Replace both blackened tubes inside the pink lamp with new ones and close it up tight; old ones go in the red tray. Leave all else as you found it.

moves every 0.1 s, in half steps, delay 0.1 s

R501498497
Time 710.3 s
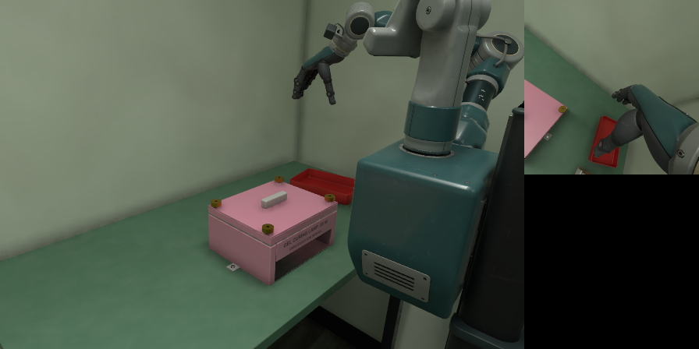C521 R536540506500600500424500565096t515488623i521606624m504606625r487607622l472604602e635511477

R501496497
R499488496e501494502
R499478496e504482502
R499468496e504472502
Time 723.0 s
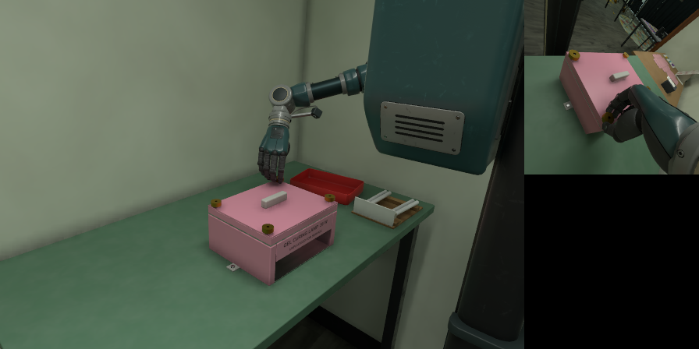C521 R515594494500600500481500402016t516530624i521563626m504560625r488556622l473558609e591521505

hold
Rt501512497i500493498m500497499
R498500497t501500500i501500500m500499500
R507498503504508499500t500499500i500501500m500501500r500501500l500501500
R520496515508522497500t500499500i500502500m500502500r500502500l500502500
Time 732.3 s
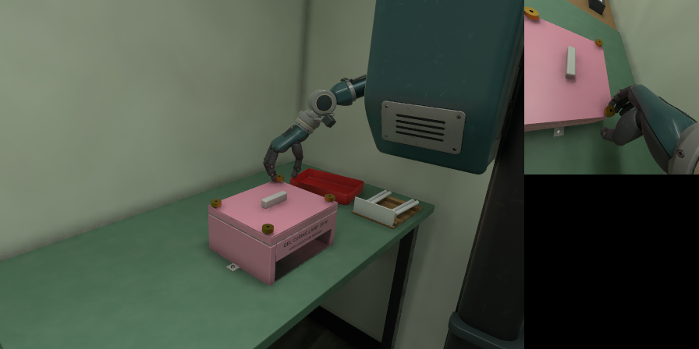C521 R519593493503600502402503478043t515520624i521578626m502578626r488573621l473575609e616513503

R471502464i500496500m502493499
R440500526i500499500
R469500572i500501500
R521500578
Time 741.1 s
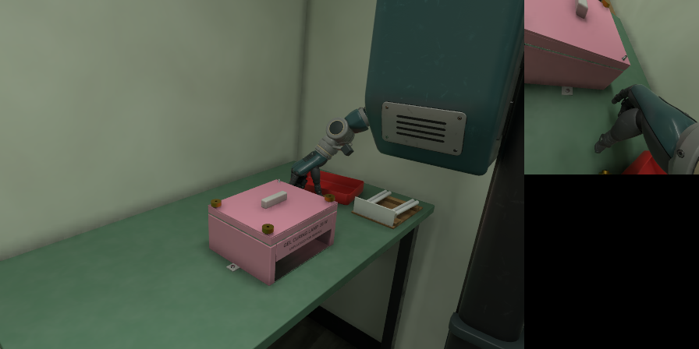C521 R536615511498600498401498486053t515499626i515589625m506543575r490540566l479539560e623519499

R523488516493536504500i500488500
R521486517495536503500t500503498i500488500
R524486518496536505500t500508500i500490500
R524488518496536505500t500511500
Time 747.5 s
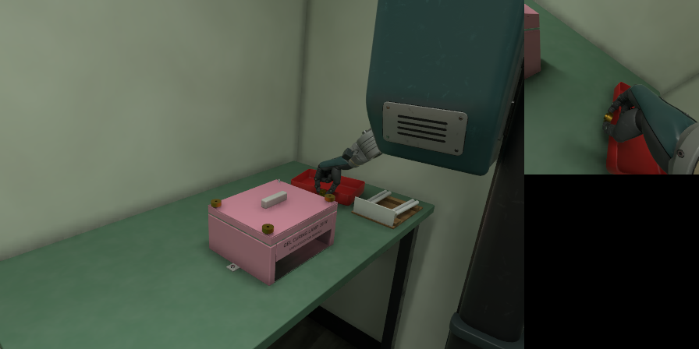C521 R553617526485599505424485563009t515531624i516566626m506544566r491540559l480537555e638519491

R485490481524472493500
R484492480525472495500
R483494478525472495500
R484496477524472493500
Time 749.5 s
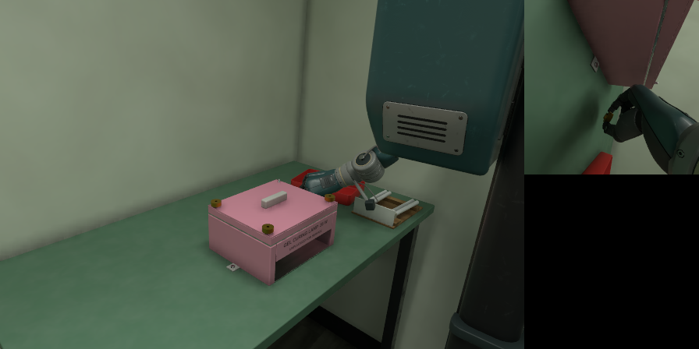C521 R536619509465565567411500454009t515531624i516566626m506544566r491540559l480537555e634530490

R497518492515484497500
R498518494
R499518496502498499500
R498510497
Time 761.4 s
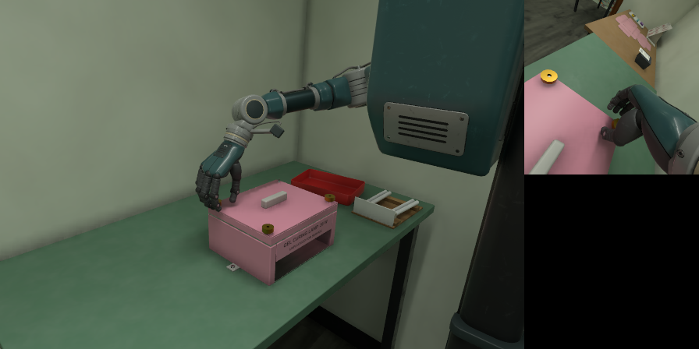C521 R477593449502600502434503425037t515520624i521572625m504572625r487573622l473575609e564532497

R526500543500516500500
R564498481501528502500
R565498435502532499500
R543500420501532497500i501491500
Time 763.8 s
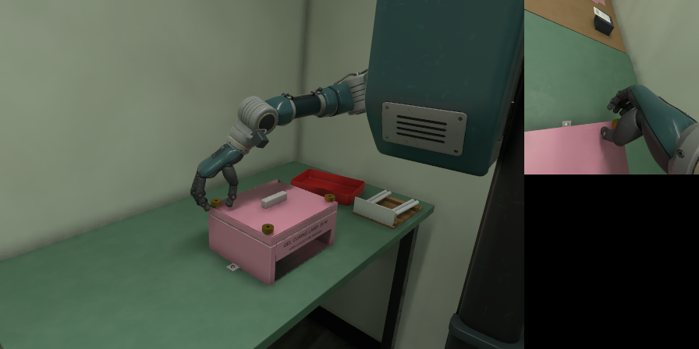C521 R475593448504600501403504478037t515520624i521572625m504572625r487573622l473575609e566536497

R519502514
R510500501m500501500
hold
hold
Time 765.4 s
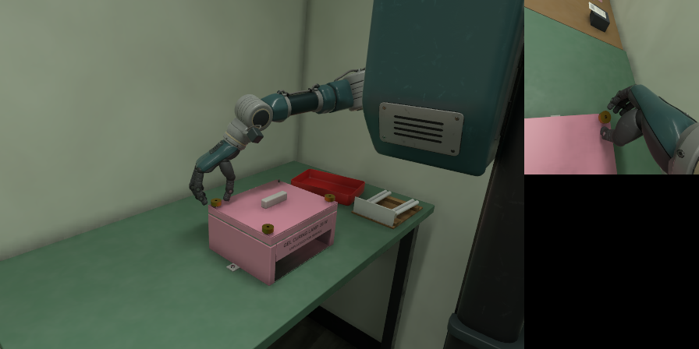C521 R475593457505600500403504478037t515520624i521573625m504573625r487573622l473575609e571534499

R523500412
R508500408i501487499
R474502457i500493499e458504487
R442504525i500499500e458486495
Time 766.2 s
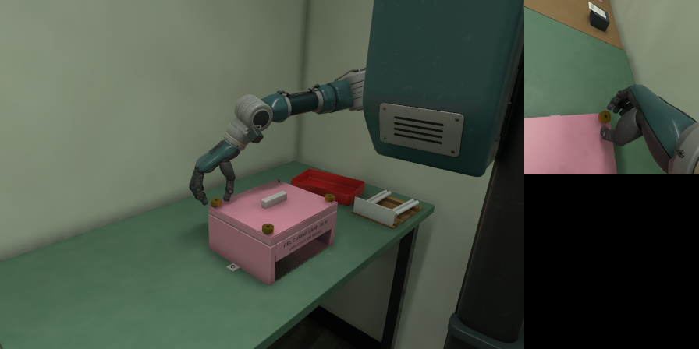C521 R477593459504600500403504478037t515520624i521572625m504573625r487573622l473575609e573534500

R523500409
R508500405i502487499
R474502457
R442502525i500499500e459486494
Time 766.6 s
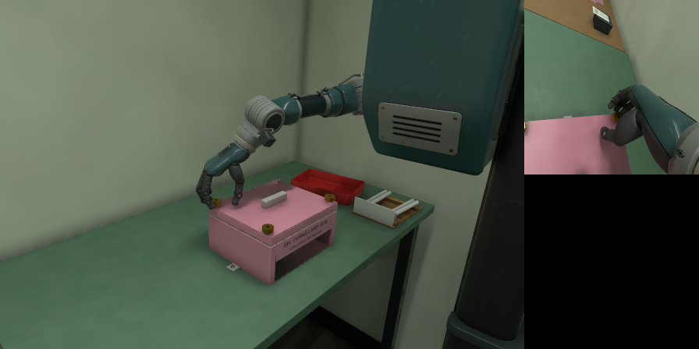C521 R479593445504600500403504478038t515520624i521572625m504574625r487575622l473575609e568537497

R470500573
R522502579
R547500524
R541498453
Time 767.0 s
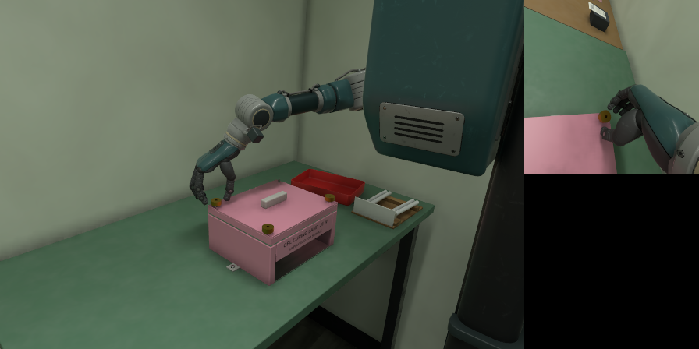C521 R477593459504600500403504478037t515520624i521573625m504573625r487573622l473575609e573534500

R523500409
R509500402i503487499
R478500457e461504488
R447500521i500499500e463486496
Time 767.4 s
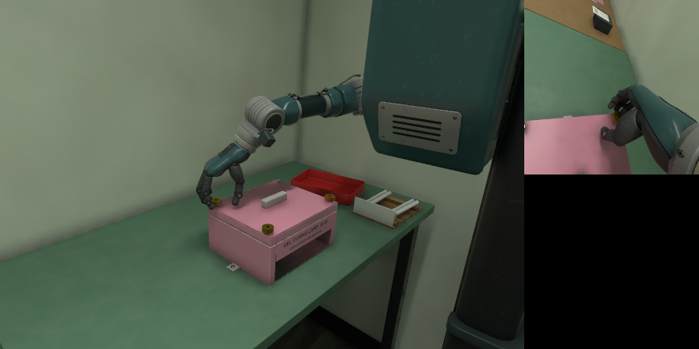C521 R479593445504600500403504478038t515520624i521572625m504574625r487576622l473575609e568537497

R465502545498500504500
R505504533498500508500
R519502514i500501500
R510498501499500503500
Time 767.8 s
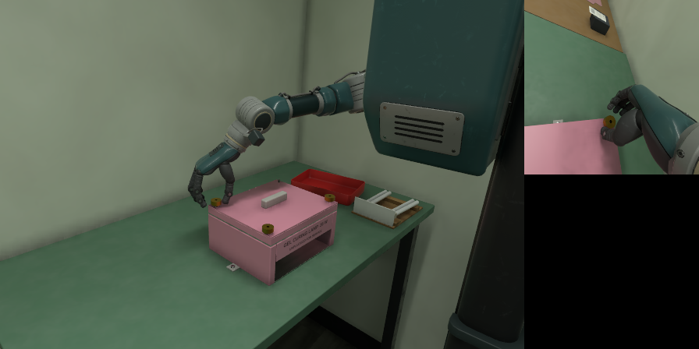C521 R474593452501600499403501478037t515520624i521572625m504573625r487573622l473575609e569535498

hold
R497500495
R502500496
R516500494502500496500
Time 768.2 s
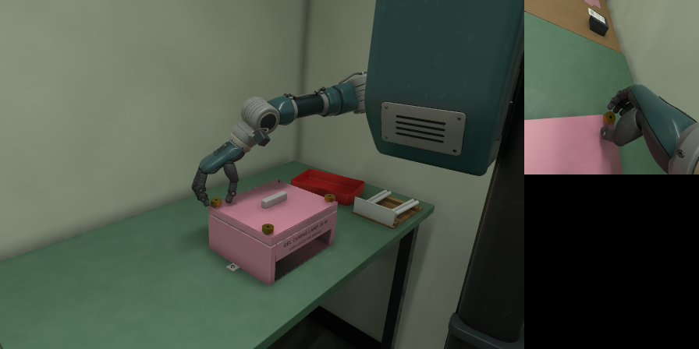C521 R475593453500600499403500478037t515520624i521573625m504573625r487573622l473575609e571536498

R529498485502500492500
R528496455
R516498434
R474500469m501493498
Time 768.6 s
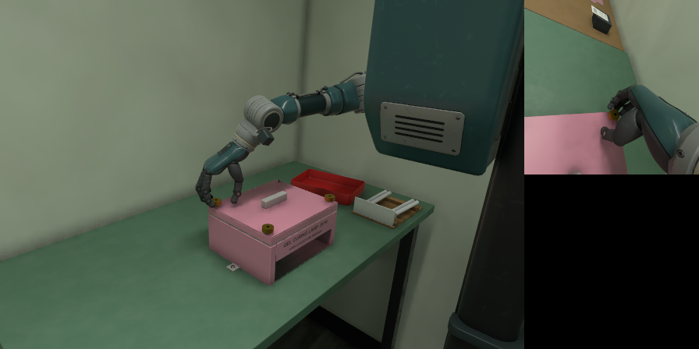C521 R480593448503600500402503478039t515520624i521573625m504576626r486578622l473575609e570537497

R441500527m500498499r501495499
R470500573m500500501r500499500e503474512
R523502581m500501500
R547500526m500501500
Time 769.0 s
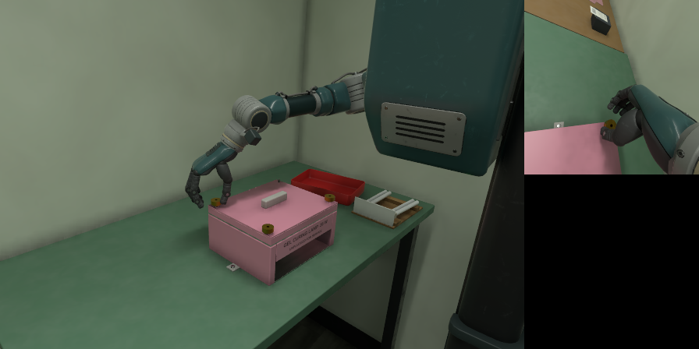C521 R474593455504600500403504478038t516520624i521573625m504573625r487573622l473575609e571533499

R542498455
R525500411i501496500
R510500407501498497500i501487499
R472500459i500493500m502490499
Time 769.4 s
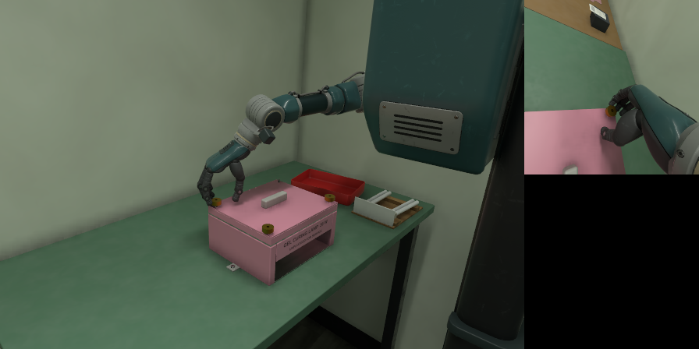C521 R480593451503600500402503479044t515520624i521578626m502581626r487573622l473575609e572536499

R442500525i500499500m501497500
R468500574m500499500e503474512
R520502580
R547502524i500501500
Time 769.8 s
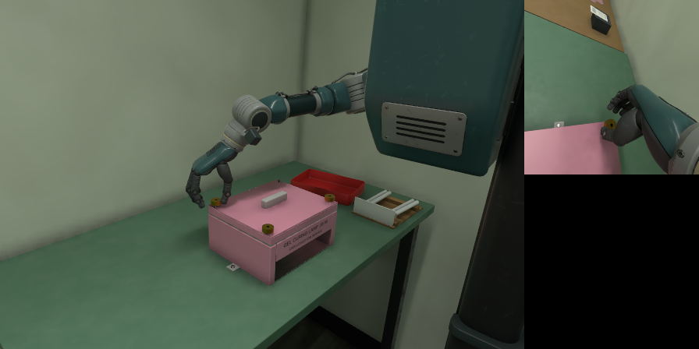C521 R474593455505600500403504478037t515520624i521572625m504572625r487573622l473575609e571533499

R542498452
R523498409
R508500405i502487499
R473502460i501493499
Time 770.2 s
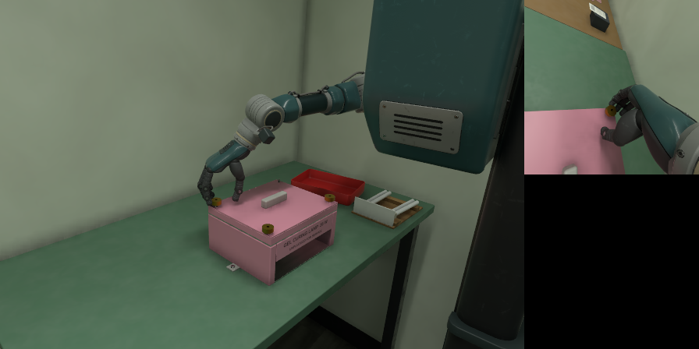C521 R480592448503600500402503478041t515520624i521575626m503577626r486577622l473575609e570537497

R441502527i500499500r501496499
R468500574e502474513
R522502579
R547500524
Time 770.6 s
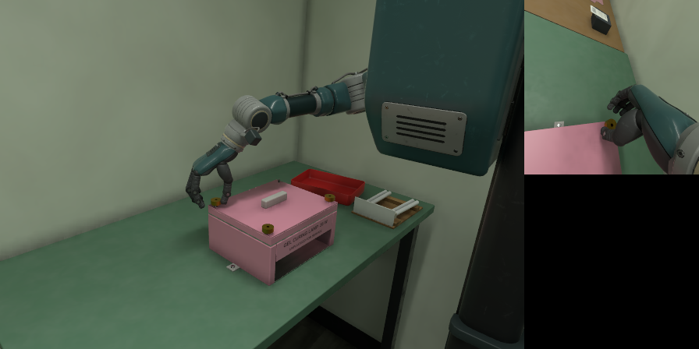C521 R474593455505600500403504478037t515520624i521572625m504573625r488573621l473575609e571534499

R541498453r500501500
R522498411
R508502408i502487499
R475502464
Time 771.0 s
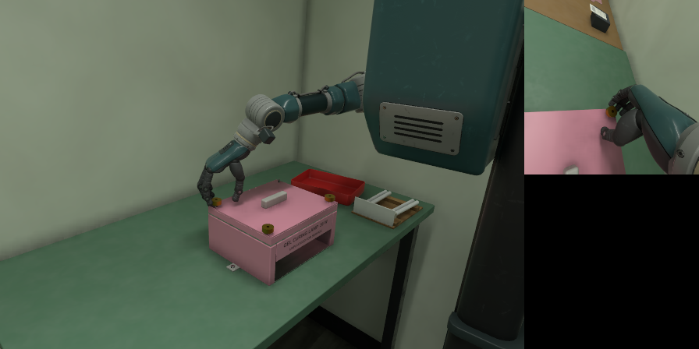C521 R480592448503600500402503478040t515520624i521574626m503577626r487578622l473575609e570537498

R446500527i500499500r501496500
R464500546498500504500i500501500r500499500
R505502533498500508500e529492512
R521502513500500507500
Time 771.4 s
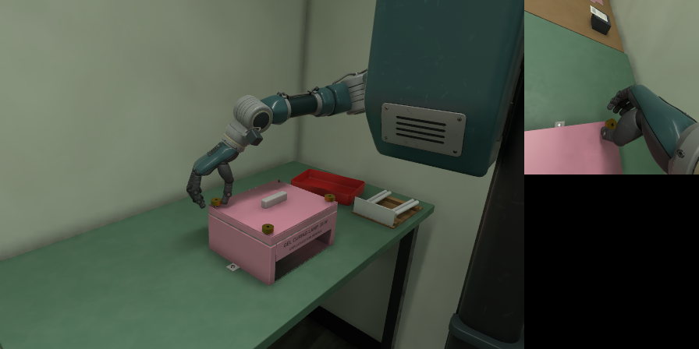C521 R473593451503600499403503478037t515520624i521572625m504573625r488573621l473575609e567536497

hold
hold
R497500495500500500500
R499498498t500502500i500498500m500497500r500498500l500498500
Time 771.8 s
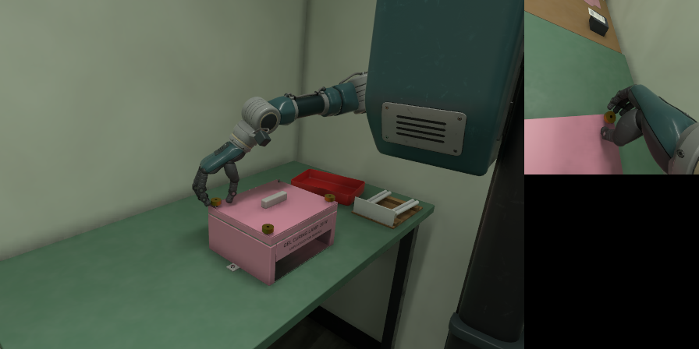C521 R476593453500600499402500478037t515520624i521573625m504573625r487573621l473575609e571536498

Rt500504500i500496500m500495500r500495500l500496500
Ri500496500m500495500l500496500
Rt500504500i500496500m500495500r500495500l500496500
Rt500503500i500496500m500495500r500495500l500495500
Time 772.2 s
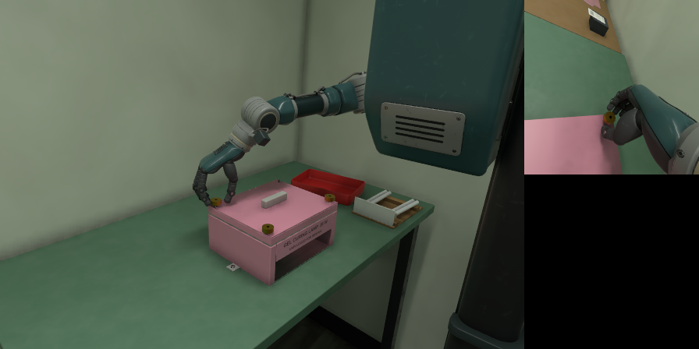C521 R475593453500600499403500478029t515524624i521569625m504568625r488569621l473571609e571536498

Rt500503500i500496500m500495500l500495500
Rt500503500i500496500m500495500r500495500l500495500
R501500497t500503500i500495500m500500499r500495500l500495500
Rt500503500i500501500m500501499r500495500l500495500
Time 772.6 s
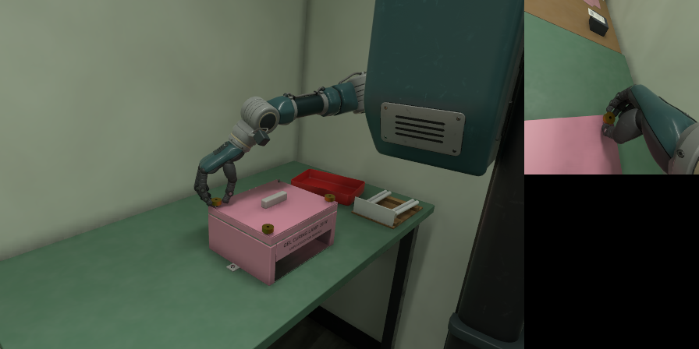C521 R475593453500600499403500478022t515527624i521565625m504564626r488564621l473566609e571536498

Rt500504500i500501500m500501500r500495500l500495500
Rt500503499i500497499m500498500r500497500l500497500
Rt501508498i499491498m500495499
Rt501512496i499489497m500494498
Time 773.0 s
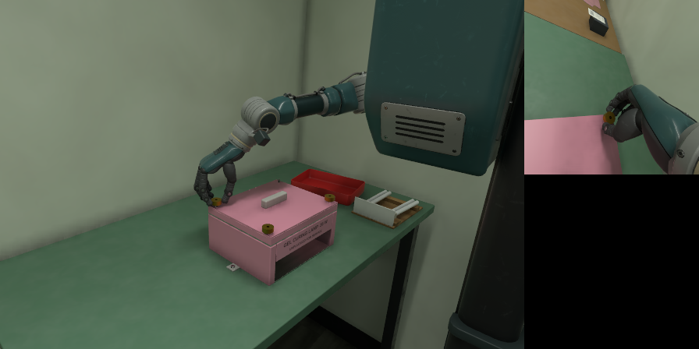C521 R475593453500600499403500478019t515530624i521564625m504564625r488558621l473560609e571536498

Rt501509498i499492498m500496499
Rt501510498i500492498m501496499l500499500
R501496497
R501494497
Rt501510497m500495498
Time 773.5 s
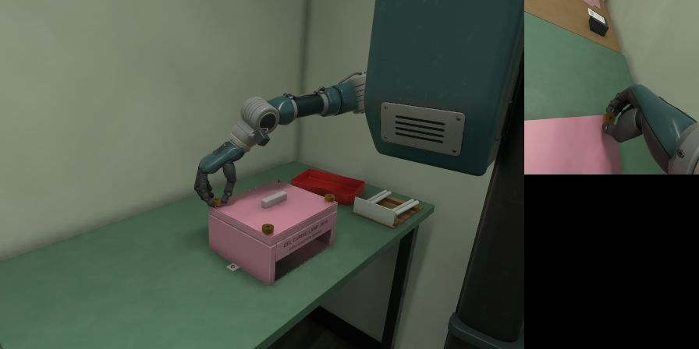C521 R475593453500600499403500478018t515530624i522564625m504563626r488558621l473559609e571535498

hold
hold
R501494497
R501488497
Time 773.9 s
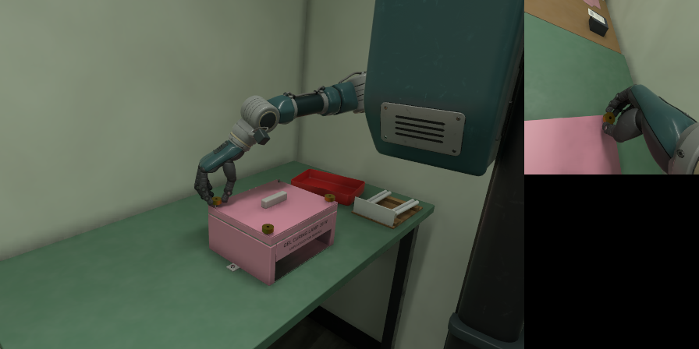C521 R475592453500600499403500478018t515530624i522563625m504563625r488558621l473559609e571535498

R501480497
R499476496
R489478491500496500500
R476486482500490500500
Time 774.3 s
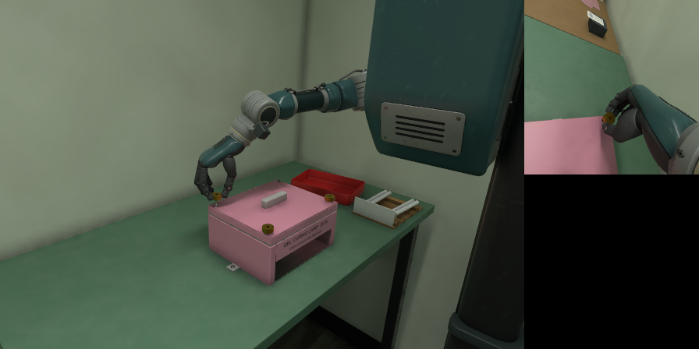C521 R475588453500600499403500478018t515530624i522563625m504563625r488558621l473559609e570533499

R453506469500488500500
R437528456500486500500
R428544450503484501500t501512497
R426552451501486502500t501513496i499491497
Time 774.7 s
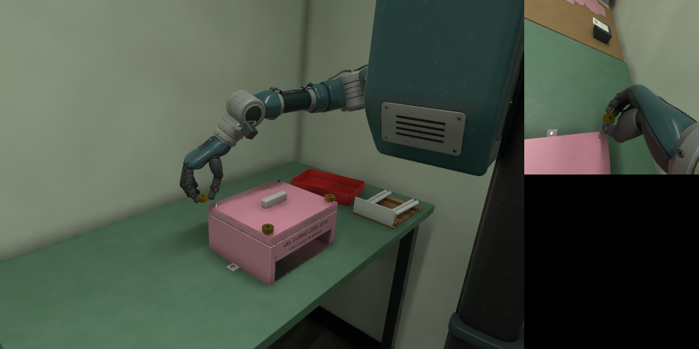C521 R464591446500600499405500468018t515529624i522563625m504563625r488558621l473559609e556536493

R430558453501486502500t502515495m500495498e429520449
R433562454501486502500i499490497
R432564456501488502500
R435568457501488502500m501494498
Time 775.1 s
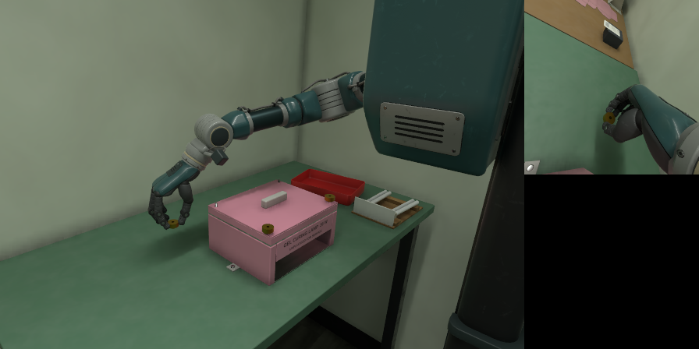C521 R448604436500600499409500458018t515530624i521563625m503563625r488558621l473559609e541541480

R440568461501486502500
R450566466501488502500
R468556478501492502500
R485542488501494502500
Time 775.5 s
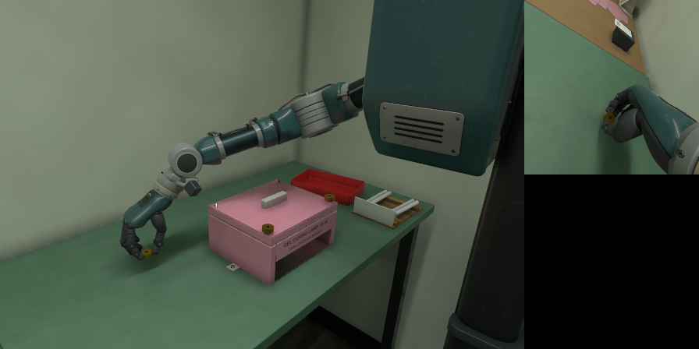C521 R436619428501600500414500450018t516530624i521563625m504563625r488558621l473559609e530547464

R496530498
R502522499
R502510499
hold
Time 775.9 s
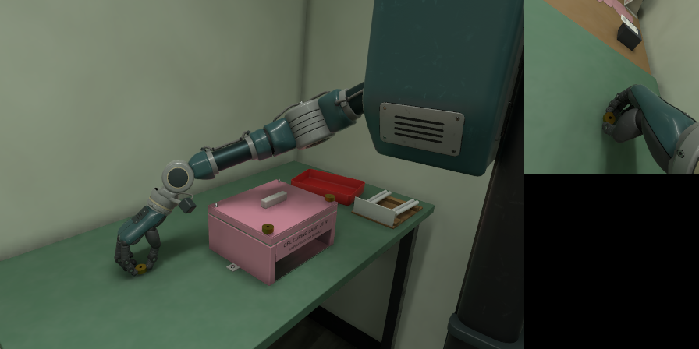C521 R435625428500600500415500448018t516530624i521563625m504562625r488558621l473559609e529549460

hold
Rt500508498i500495499m500497499
R502500499t500501500i500500501m500500501
R502498499t500499500i500501500m500501500r500501500l500501500
Rt500499500i500502500m500502500r500502500l500502500
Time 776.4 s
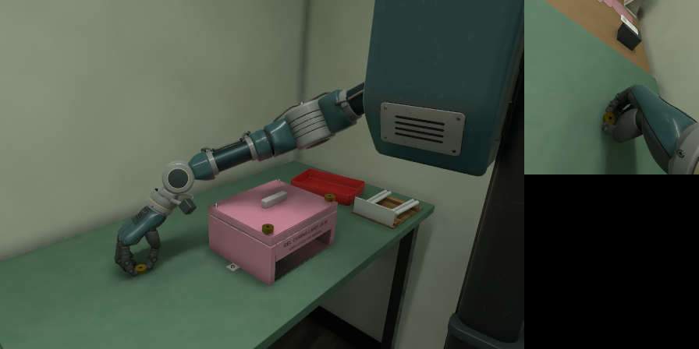C521 R435625428500600500415500448020t516528624i521564626m504563626r488558621l473559609e529549460

R503498498t500498499i500502499m500502499r500503500l500503500
R503492498t500498500i500503500m500503500r500504500l500504500
R502476499t500492500i500508500m500509500r500512500l500510500
R503458498t500492501i500509500m500510500r500515500l499516500
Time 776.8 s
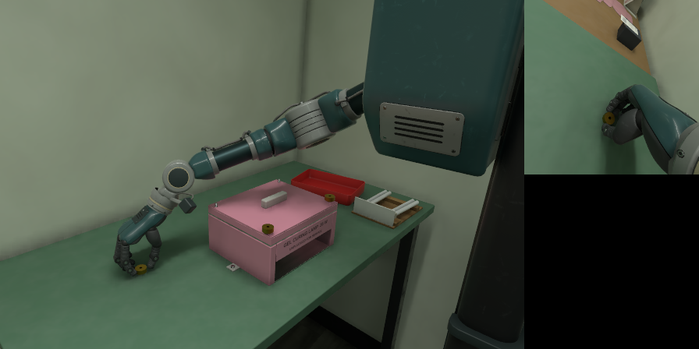C521 R435624428500600500415500448025t515526624i521567626m504566625r487562621l473563609e530549460

R519446497500494500500l500512500e512474543
R541442496500488500500l500508500e525474558
R564440495500486500500e540476567
R582440493499484498500e552478571
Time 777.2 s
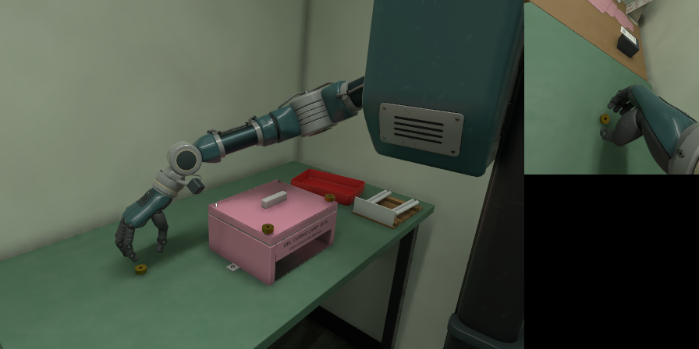C521 R443611427499600500418500442041t515519624i521575625m504575625r487575621l472578610e535543473

R594442492499484498500e556478569
R596446493499484498500e559478562
R595448491499484498500e558478555
R595452491499484498500e558476550
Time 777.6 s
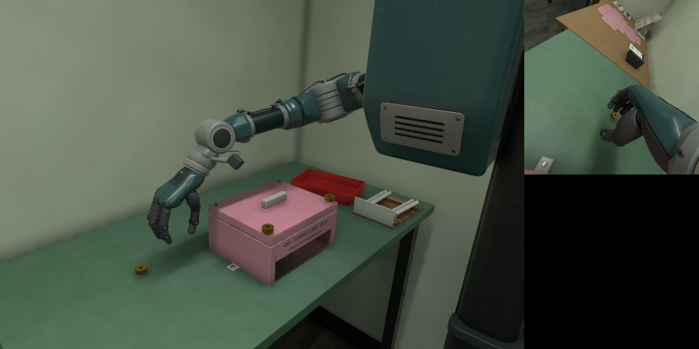C521 R463598426499600500426499433041t515519624i521575625m504575625r487576621l472578610e548538487

R597454490499484498500
R600456491499484498500
R600458491499484498500
R600462491499484498500
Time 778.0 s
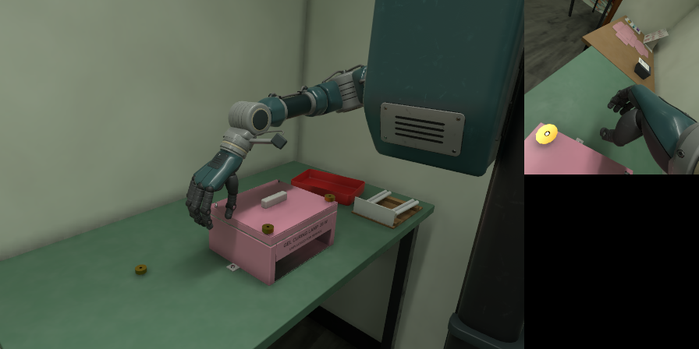C521 R484589425499600499434499425041t515519624i521575625m504575625r487576621l472578610e562533496

R598468492499482498500
R594478492501482497500
R572496492501484497500
R544508494499488498500
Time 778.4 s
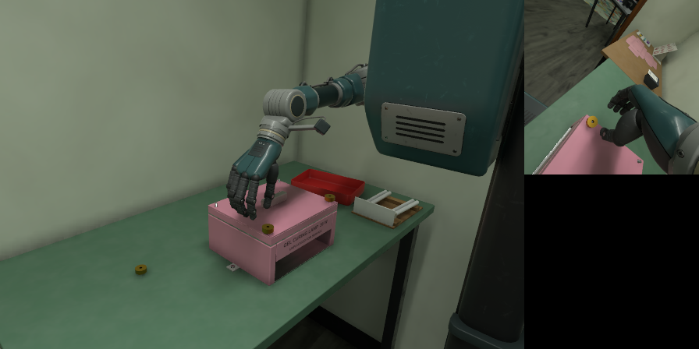C521 R502584424499600500443499418041t515519624i521575625m504575625r487576621l472578610e572531500

R520510494500492500500
hold
hold
hold
